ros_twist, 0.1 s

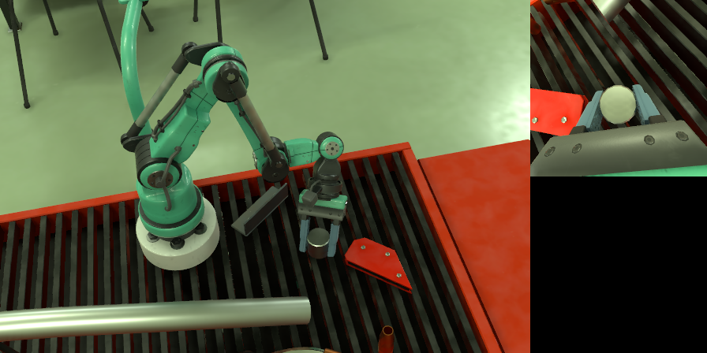R 236 -89 21, -25 -53 -81, -91 42 0, 38. Camera 106 -731 973, 5 65 -76, 98 -17 -8

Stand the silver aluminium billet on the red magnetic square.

twist: {linear: {x: 0.000, y: -0.001, z: 0.034}, angular: {x: 0.00, y: 0.00, z: 0.00}}
gripper: {position: 0.034}
